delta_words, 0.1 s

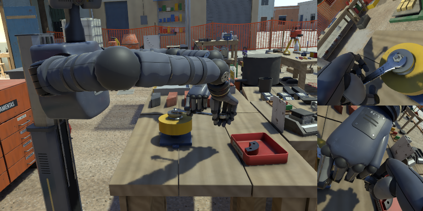R 184 313 816, -11 99 7, 59 1 81, 0, tips 16 46 122, 21 56 127, 4 48 124, -12 46 121, -28 49 109. L 117 306 864, -4 100 -5, 59 6 80, 21, tips 17 -22 106, 17 -72 107, 6 -43 74, -10 -40 66, -21 -39 59. Base. Camera 415, -1 29 96, 100 5 0

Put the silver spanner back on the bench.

R left 2 up 1 near 4 tipaway 1t500508497i499485495m499498499r500500500l500500500 L left 2 up 2 near 2 tipaway 0 open 1t500500500i500500500m500500500r500500500l500500500 B500500499
